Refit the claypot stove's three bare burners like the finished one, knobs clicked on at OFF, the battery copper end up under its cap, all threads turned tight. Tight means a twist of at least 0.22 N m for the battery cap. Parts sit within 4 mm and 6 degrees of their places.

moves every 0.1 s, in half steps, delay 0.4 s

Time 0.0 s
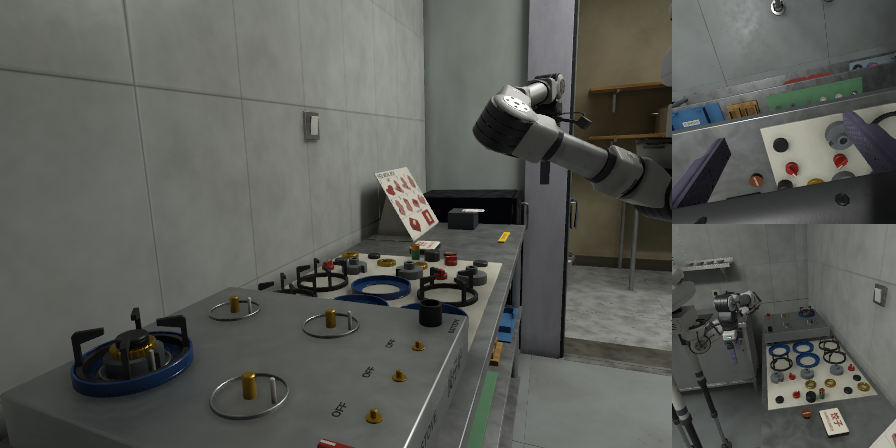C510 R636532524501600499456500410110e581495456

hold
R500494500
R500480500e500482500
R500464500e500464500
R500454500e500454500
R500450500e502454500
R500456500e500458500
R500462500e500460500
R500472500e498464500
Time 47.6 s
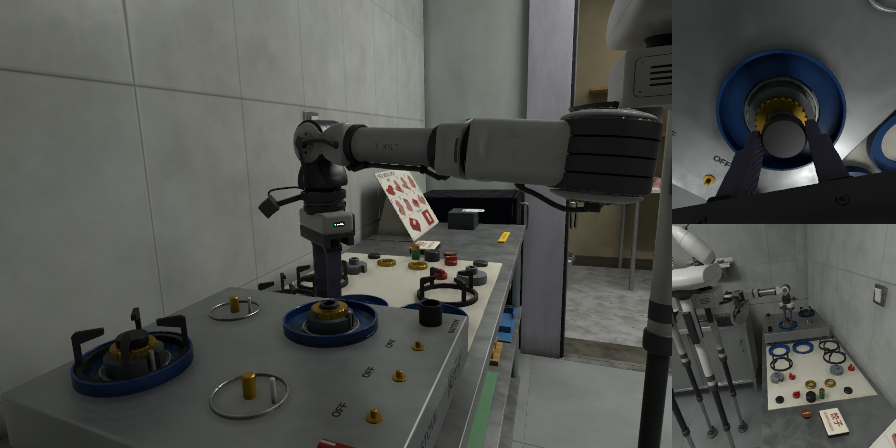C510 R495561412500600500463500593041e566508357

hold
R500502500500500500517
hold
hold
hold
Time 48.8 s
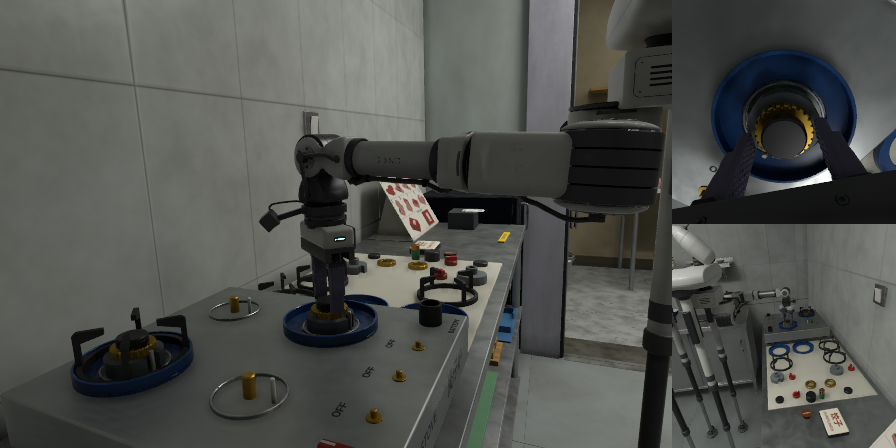C510 R495565411500600500463500593058e566511356

R546448558500502500500
R558470572
R562490579500502500500
R562504581500502500500e479500516
R563514583501504498500
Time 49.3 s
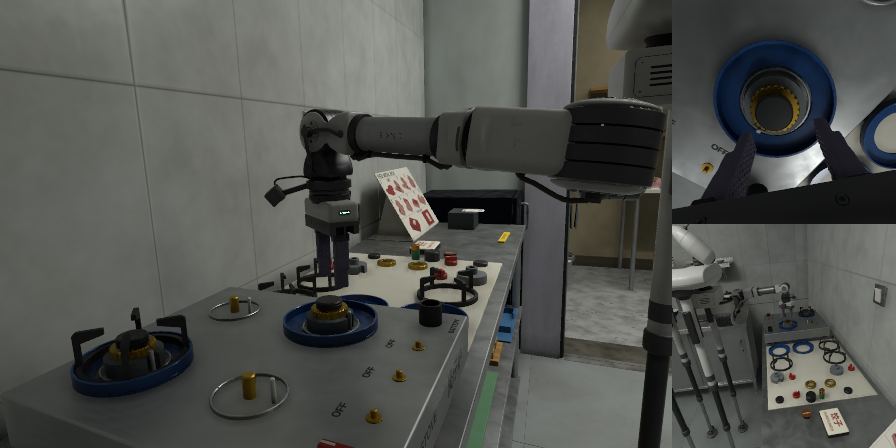C510 R498555416500600500463500593053e566505357

R562518581
R562522579500502500500
R562526579500502500500
R562528579
R560530579502502499500
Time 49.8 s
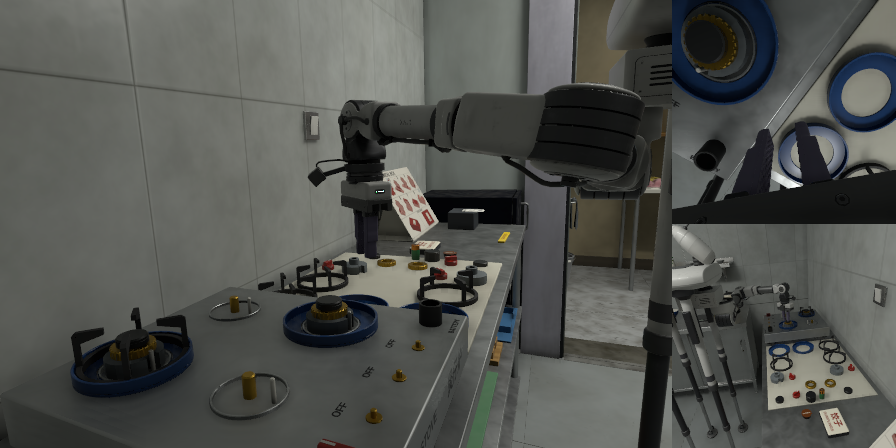C510 R516552439500600500466500594023e560502362

R559532578
R561534577502502499500e452510560
R559536578500504500500e448514569
R559536578
R559536576
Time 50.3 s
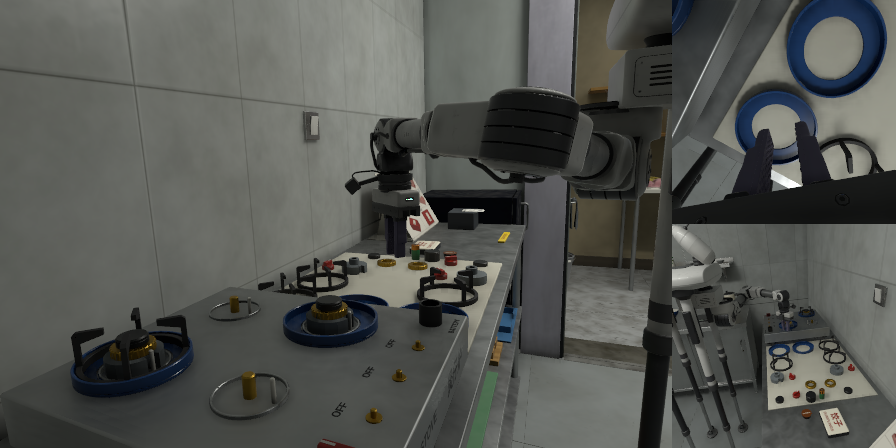C510 R531559458500600500467500594023e551501371

R555536570502502499500
R541528553
R526518535
R512508515
hold
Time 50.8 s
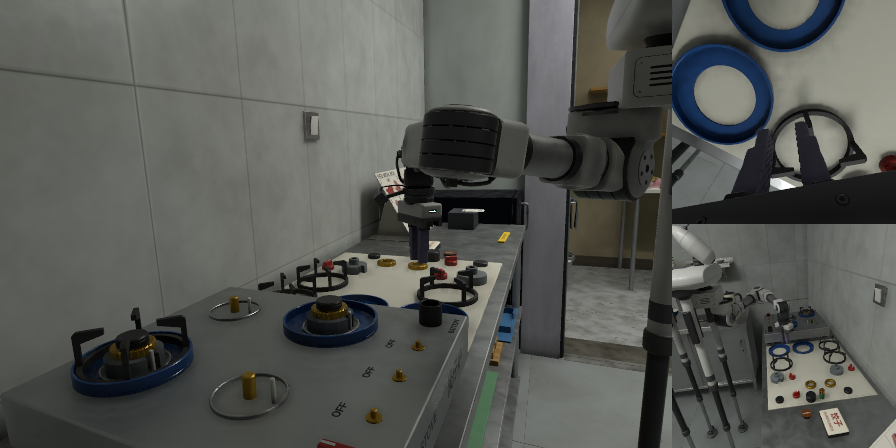C510 R548569481500600499469501595023e535504394

R500500500
hold
hold
hold
R501516498
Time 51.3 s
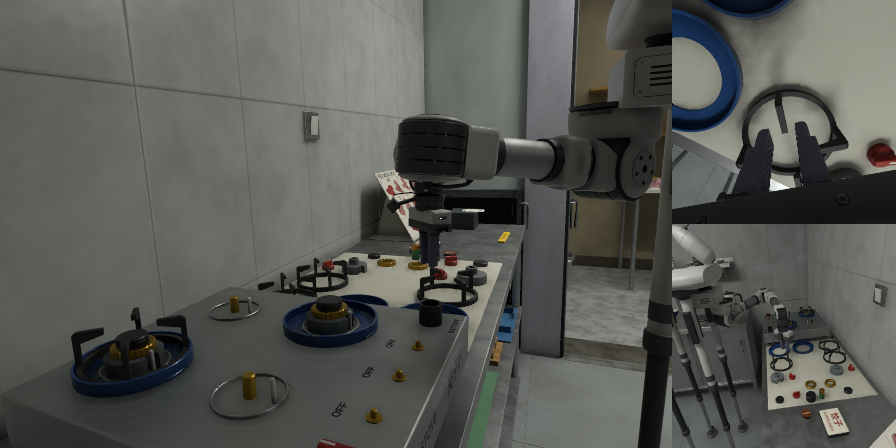C510 R553573488500600500469500595023e533505400

R501534496500502500500
R499546496
R499548498499500498477
R500534500
R501516502
hold
